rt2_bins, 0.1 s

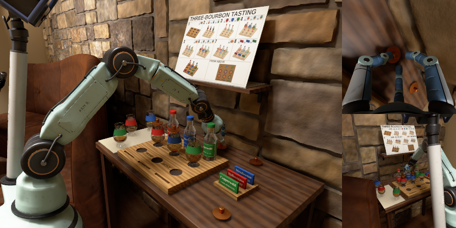R 666 -117 56, 60 3 -80, 45 -84 31, 32, tips 0 -24 146, 21 12 147, -20 12 146. Base. Camera -148 -772 486, 60 75 -29, 78 -63 -1

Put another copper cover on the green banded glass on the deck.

0 131 128 124 128 128 128 199 128 128 128 128 128 128 128 128 128 128 128 128
